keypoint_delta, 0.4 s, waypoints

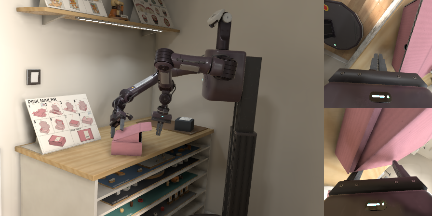R -228 488 1825, 8 64 -76, 59 -65 -48, 85. L 11 476 1820, -14 99 0, -99 -14 -3, 2. Base. Camera 569, 1 18 98, 100 -7 0

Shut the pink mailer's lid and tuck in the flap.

R500490501500500500500500500 L498477500485501499542503501 B500500500
